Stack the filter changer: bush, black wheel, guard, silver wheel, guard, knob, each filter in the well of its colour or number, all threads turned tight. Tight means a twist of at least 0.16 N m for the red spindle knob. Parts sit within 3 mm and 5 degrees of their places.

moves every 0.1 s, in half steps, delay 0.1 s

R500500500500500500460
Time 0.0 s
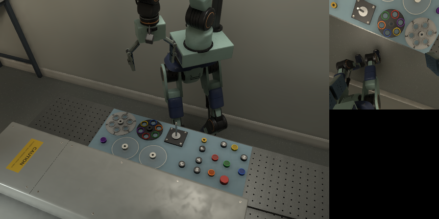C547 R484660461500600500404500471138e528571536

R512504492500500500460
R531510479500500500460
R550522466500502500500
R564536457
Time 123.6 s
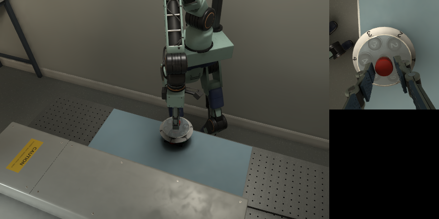C547 R506706432501600500501500400039e504588506

R500500500500396500500
R500500500500396500500
R500500500500394500500
R500500500500394500500
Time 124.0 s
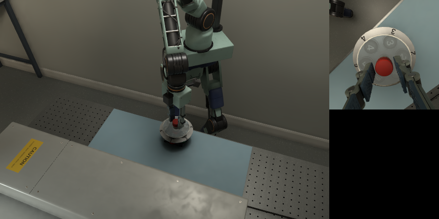C547 R506706432500600501579500439039e495592507

R500500500500402500500
R500500500500440500500e476514504
R500500500498478501500
hold
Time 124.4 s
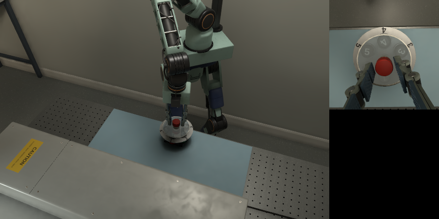C547 R506705432500600501600500492039e490595508

R500500500500502500481
hold
hold
hold
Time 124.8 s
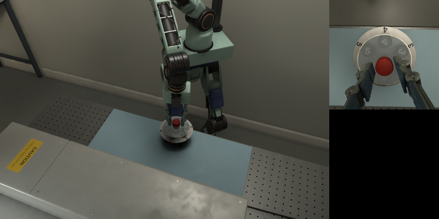C547 R506706432500600500600500491039e491595508

hold
hold
hold
hold
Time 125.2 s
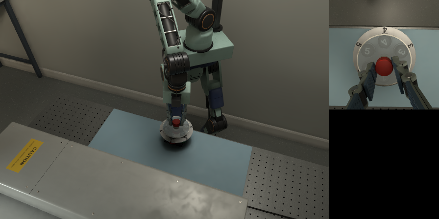C547 R506706432500600500600500491031e491595508

R500500500500506500500
R500500500500544500500
R500500500500584500500
R500500500500604500500
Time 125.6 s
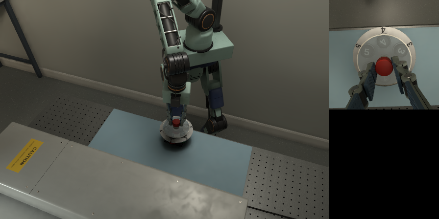C547 R506706432500600500595500470031e494593508

R500500500500606500500
R500500500500606500500
R500500500500608500500
R500500500500606500500
